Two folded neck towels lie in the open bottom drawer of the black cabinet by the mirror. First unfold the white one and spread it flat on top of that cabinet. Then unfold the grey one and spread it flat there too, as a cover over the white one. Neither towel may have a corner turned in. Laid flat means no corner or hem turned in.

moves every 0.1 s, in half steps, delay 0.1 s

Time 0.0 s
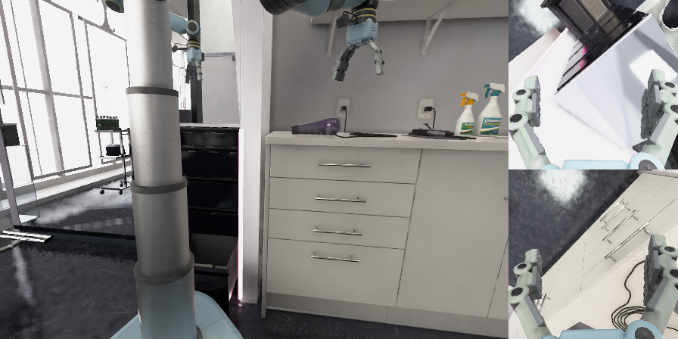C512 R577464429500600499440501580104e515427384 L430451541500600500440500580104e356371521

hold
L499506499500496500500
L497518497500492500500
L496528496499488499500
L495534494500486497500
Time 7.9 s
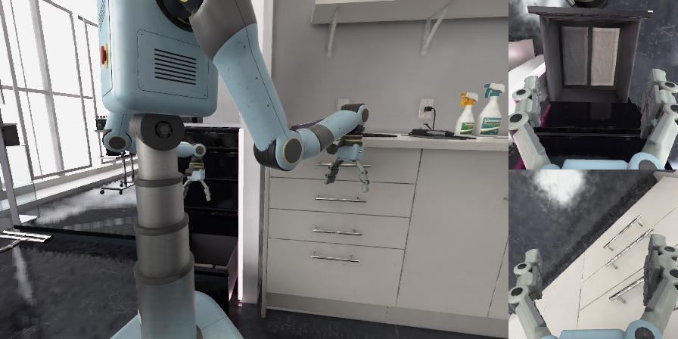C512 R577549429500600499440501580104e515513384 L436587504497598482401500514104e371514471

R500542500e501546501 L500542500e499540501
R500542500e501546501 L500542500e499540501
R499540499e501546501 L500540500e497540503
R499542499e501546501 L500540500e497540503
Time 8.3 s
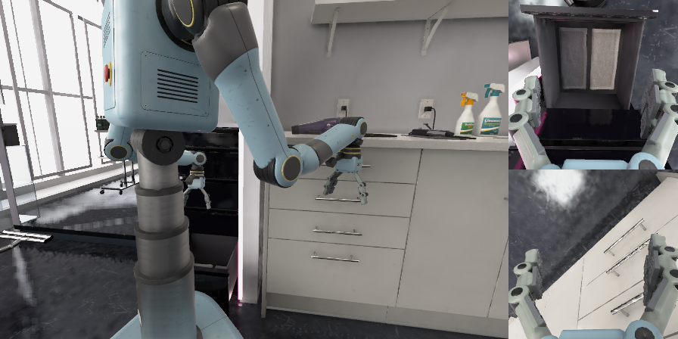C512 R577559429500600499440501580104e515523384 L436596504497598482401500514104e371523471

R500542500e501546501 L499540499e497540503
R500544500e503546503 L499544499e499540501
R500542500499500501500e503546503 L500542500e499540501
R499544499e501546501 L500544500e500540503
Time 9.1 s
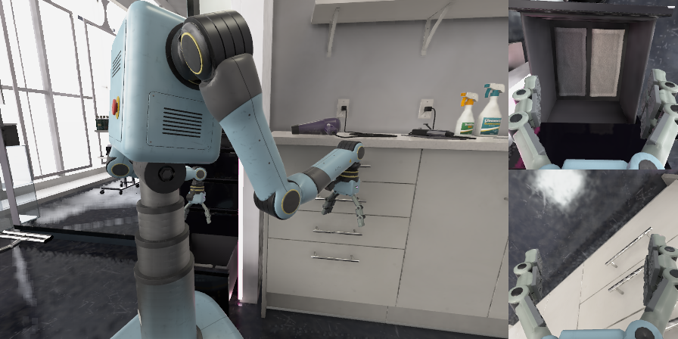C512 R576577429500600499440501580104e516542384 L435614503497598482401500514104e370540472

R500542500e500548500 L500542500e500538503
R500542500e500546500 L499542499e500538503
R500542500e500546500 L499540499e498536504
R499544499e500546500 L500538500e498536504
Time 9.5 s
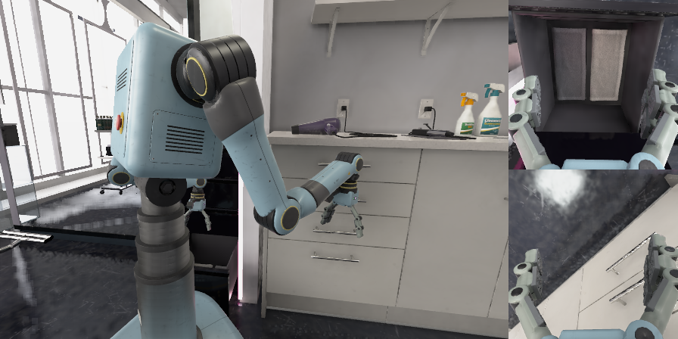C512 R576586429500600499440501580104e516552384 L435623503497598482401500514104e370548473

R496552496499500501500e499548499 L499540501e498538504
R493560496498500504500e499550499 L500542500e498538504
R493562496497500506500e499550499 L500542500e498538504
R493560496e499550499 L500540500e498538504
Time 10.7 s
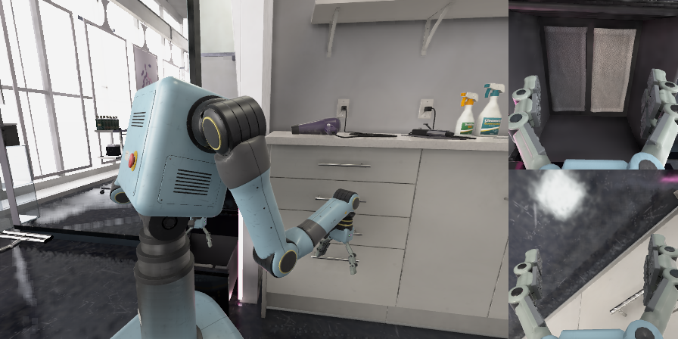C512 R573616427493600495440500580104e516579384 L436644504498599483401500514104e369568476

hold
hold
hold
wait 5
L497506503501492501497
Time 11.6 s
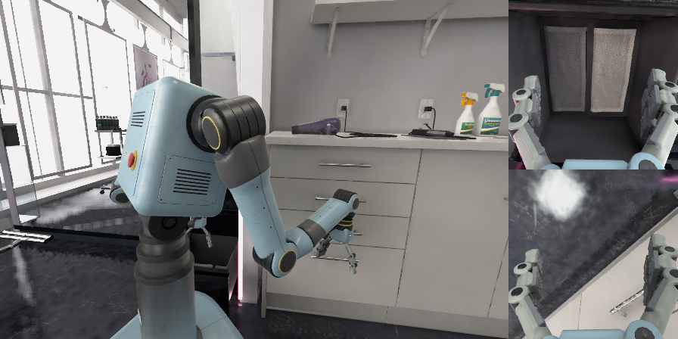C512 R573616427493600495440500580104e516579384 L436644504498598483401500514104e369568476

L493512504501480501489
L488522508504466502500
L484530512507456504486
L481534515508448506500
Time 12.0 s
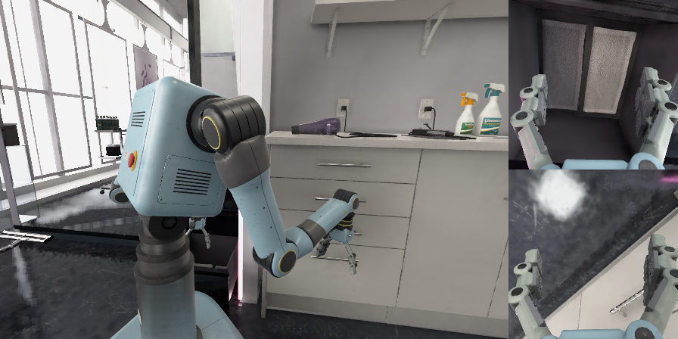C512 R573616427493600495440500580104e516579384 L435647505499599484400499501093e368567476

L481536515508442506488
L480538516510442505500
L481538515510442505488
L481538512508442503500
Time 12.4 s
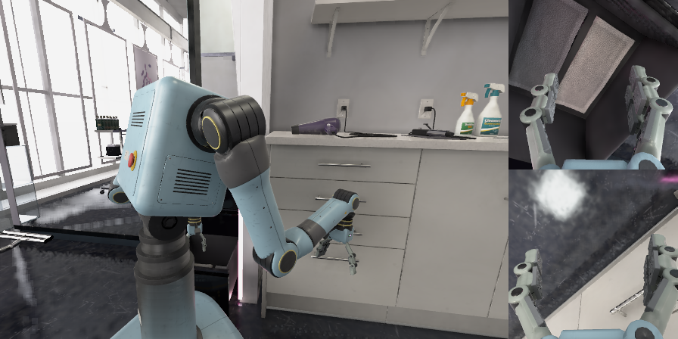C512 R573616427493600495440500580104e516579384 L431656509500600490410496456074e368567474

L483538511508442503489
L481544506508442506500
L480552502508442506490
L478566491507444502500
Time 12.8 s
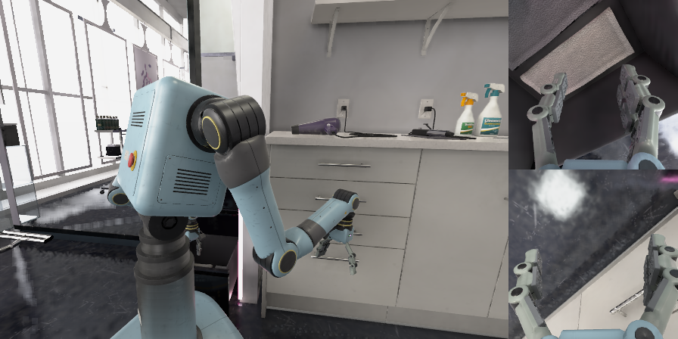C512 R573616427493600495440500580104e516579384 L427664510500600495433496426058e369569472

L477580478506444500492
L480584472506444500500
L483580473506448500500
L485574475503466500500
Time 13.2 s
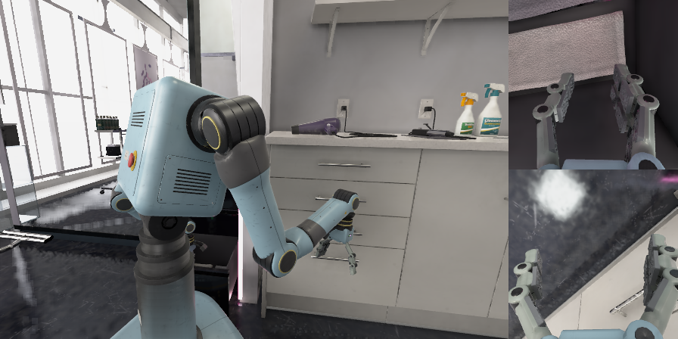C512 R573616427493600495440500580104e516579384 L423680507500600498469499405044e375573466

L489572480501484501500
L492570483
L493568484
L495556489
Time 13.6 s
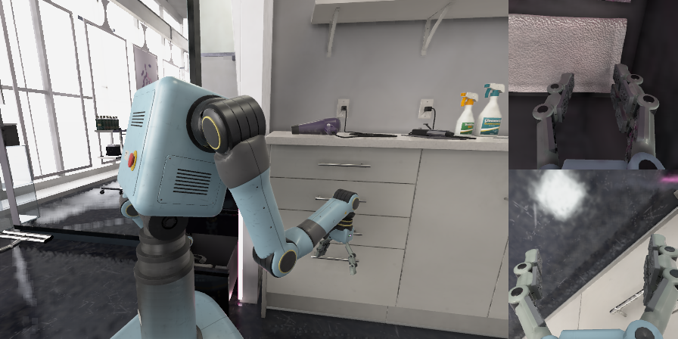C512 R573616427493600495440500580104e516579384 L421696503500600499485499401044e385578464

L497540491
L497520497
L499506499
hold
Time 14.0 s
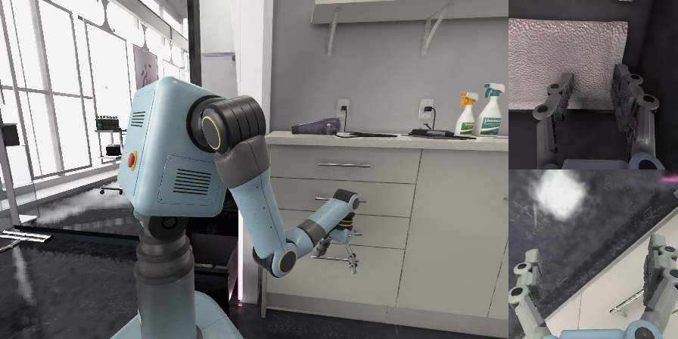C512 R573616427493600495440500580104e516579384 L420705501500600500485500401044e393581467

hold
hold
L500502497
L502504496
L503504494
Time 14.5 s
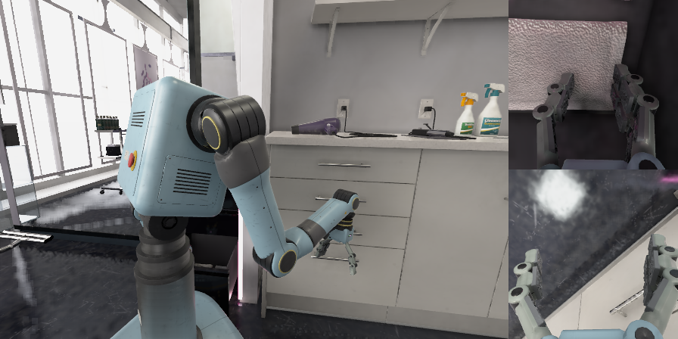C512 R573616427493600495440500580104e516579384 L420706501500600500485500401044e393581467

L503504494
L502506496
L500508500
L499508501
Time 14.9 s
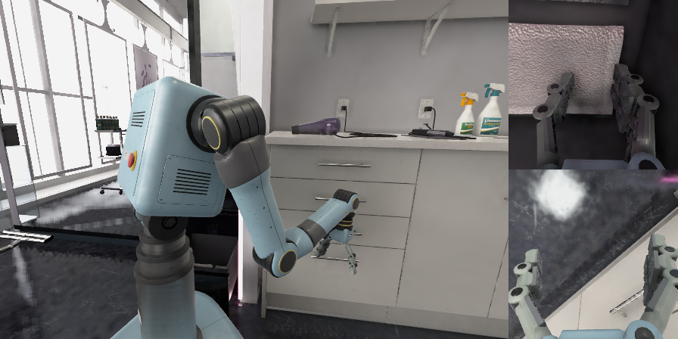C512 R573616427493600495440500580104e516579384 L421707500500600500485500401044e395581466

L500506500
L500506500
L500508500
L500508500
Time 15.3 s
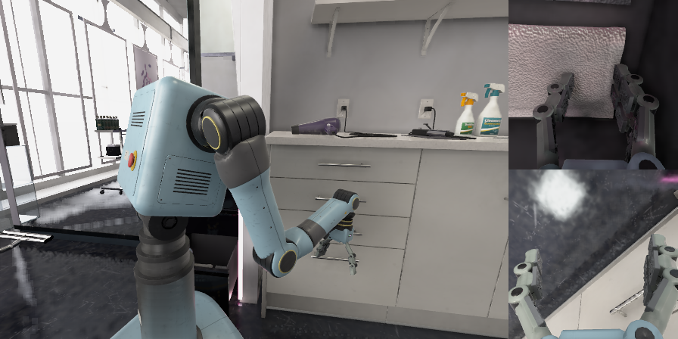C512 R573616427493600495440500580104e516579384 L421708500500600500485500401044e397582467

L500498500
hold
hold
hold
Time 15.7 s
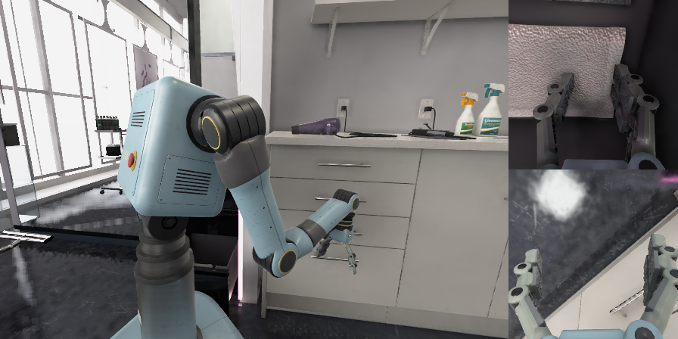C512 R573616427493600495440500580104e516579384 L421708500500600500485500401044e396582467

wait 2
L500500500501500499490
L500500500501500499490
L500500500500500500490
L500500500500500500490
L500500500500500500490
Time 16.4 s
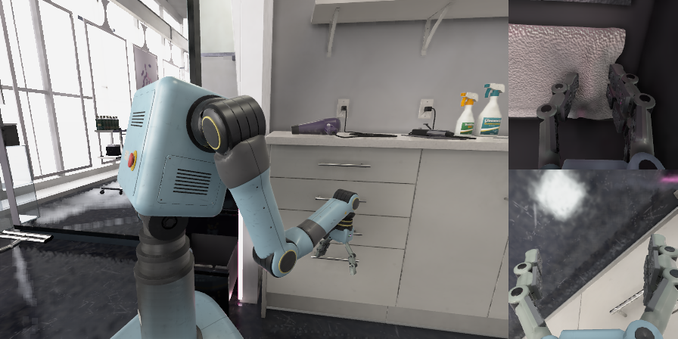C512 R573616427493600495440500580104e516579384 L421708500500600500485500401034e396582467

L499500499500500500490
L499500499500500500490
L500500500500500500491
L500500500500500500493
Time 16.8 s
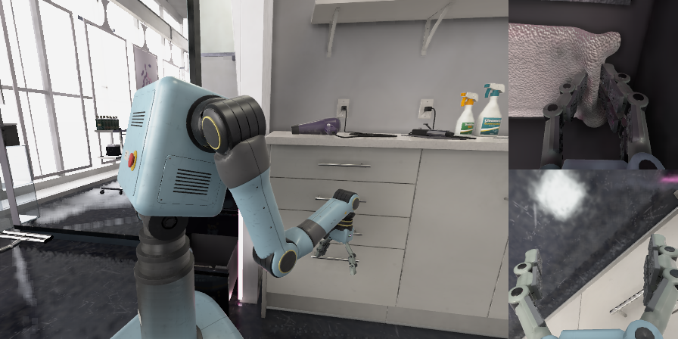C512 R573616427493600495440500580104e516579384 L421708500500600500485500401015e396582467

L500500500500500500494
L500500500500500500495
hold
hold
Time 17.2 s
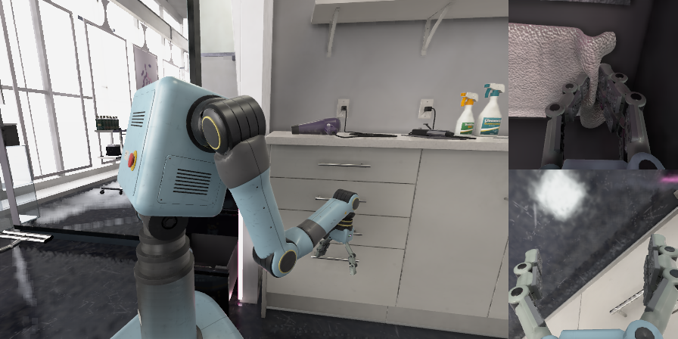C512 R573616427493600495440500580104e516579384 L421708500500600500485500401008e396582467

hold
L500484506
L502464511
L504438521500498500500
L508418529
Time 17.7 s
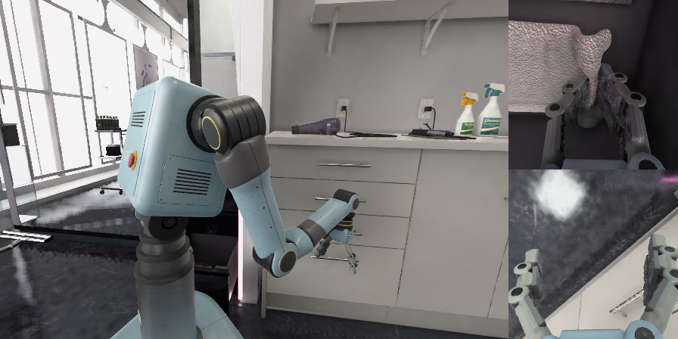C512 R573616427493600495440500580104e516579384 L421705501500600500485500401008e393581466

L512404536
L516398537
L523398539500498500500
L528400539
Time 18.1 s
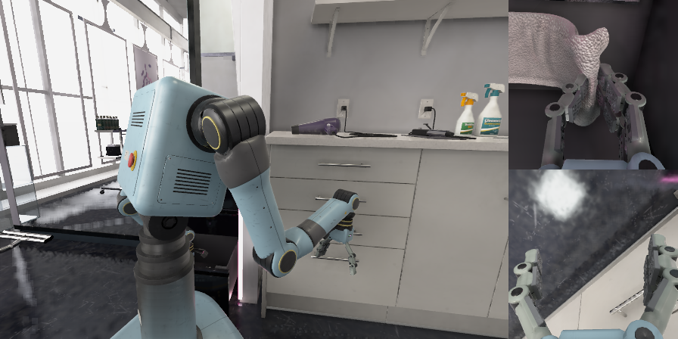C512 R573616427493600494440500580104e516579384 L423685508500600500486500401008e379575466

L533400541
L535400541
L534400537
L533398532
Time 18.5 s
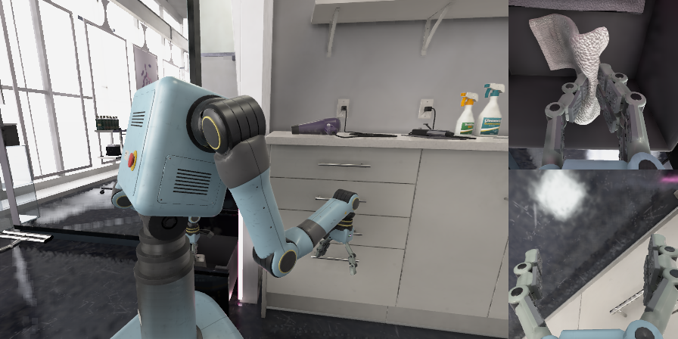C512 R573616427493600494440500580104e516579384 L429664516500600500486500401008e371570474

L530394524
L529392517
L527396508
L524404505499500499500
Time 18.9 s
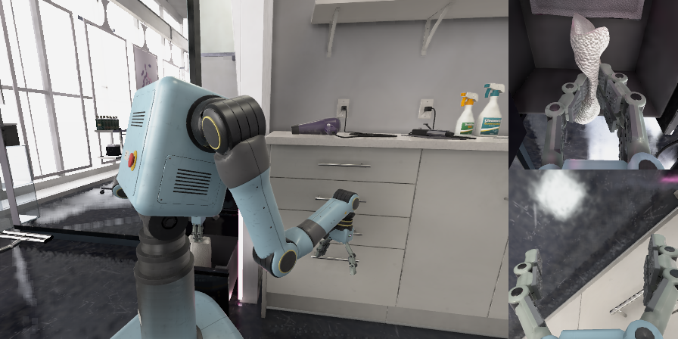C512 R573616427493600494440500580104e516579384 L435642521500600500486500401008e366563485

L520424503
L513448502
L507474502
L503490500
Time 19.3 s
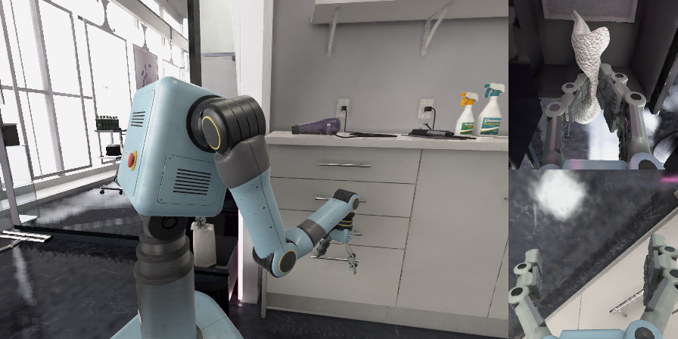C512 R573616427493600494440500580104e516579384 L439626522500600500486500401008e364556496

hold
hold
hold
hold
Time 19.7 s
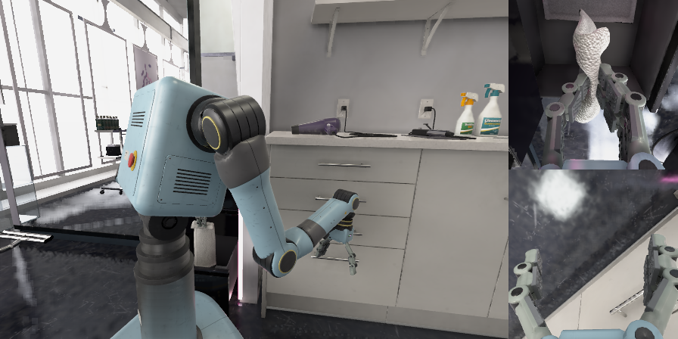C512 R573616427493600495440500580104e516579384 L439625522500600500486500401008e364555497

R500494500 L500496500
R500486500e500486500 L501488501e502492496
R501474501e500474500 L501476501e502484493
R501466501501500499500e499462499 L500466500503500500500e502478487
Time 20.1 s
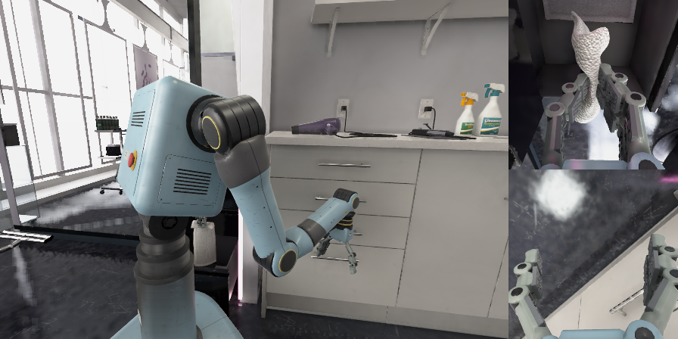C512 R573615427493600494440500580104e516578384 L439624522500600500486500401008e364555497

R500460500e499456499 L500460500e500472489
R500450500e500452500 L500452500e500464494
R500446500e501452501 L500446500e499458501
R500452500e500454500 L500452500e499462499
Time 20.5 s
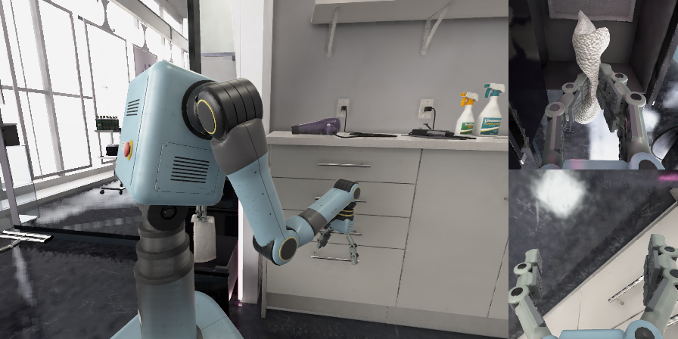C512 R574606427494600495440500580104e516569384 L439615522500600501486501401008e364549495

R500458500e499454499 L500458500e502468493
R500458500e499454499 L500460500e502468490
R500458500e499454499 L500460500e502468490
R499458499e499454499 L500458500e500468492
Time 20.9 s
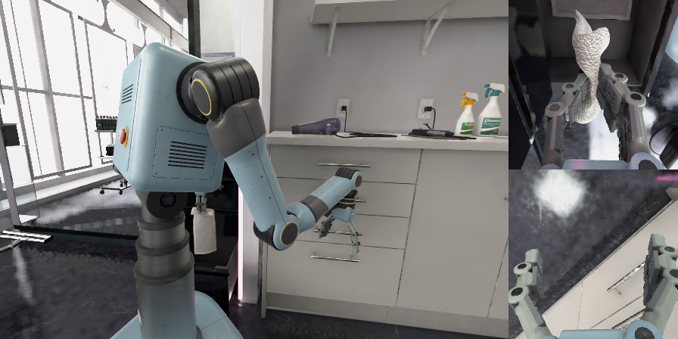C512 R574596427494600495440500580104e516560384 L439606522500600501486501401008e364541495

R499460499e499454499 L500460500e502468490
R500460500e499454499 L500460500e502468490
R500460500e499454499 L500458500e502466493
R500458500e499454499 L500458500e502464493
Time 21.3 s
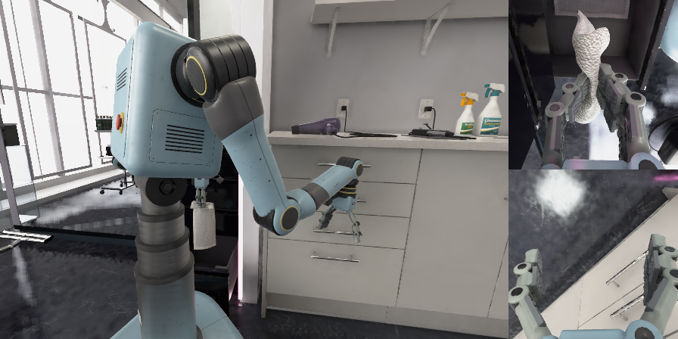C512 R574588427494600495440500580104e515550384 L439597522500600501486501401008e364535493

R499460499e499454499 L500460500e502466490
R499460499e499454499 L499458499e500464492
R500460500e499454499 L499458499e502464493
R500458500e500454500 L499458499e502464493
